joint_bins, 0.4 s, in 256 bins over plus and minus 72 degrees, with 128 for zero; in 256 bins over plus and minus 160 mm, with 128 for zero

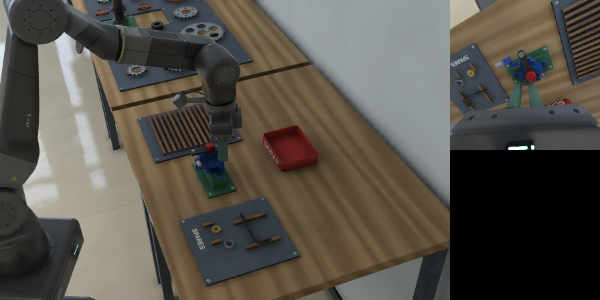R joints -28 31 80 0 69 23, 531 178 84, 0 -1 -100, -10 100 -1, 15. Torso joints 369. Base. Camera 662 -853 941, -9 77 -63, 100 8 -5

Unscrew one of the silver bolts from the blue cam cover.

129 127 130 127 127 211 34 128 128 128 128
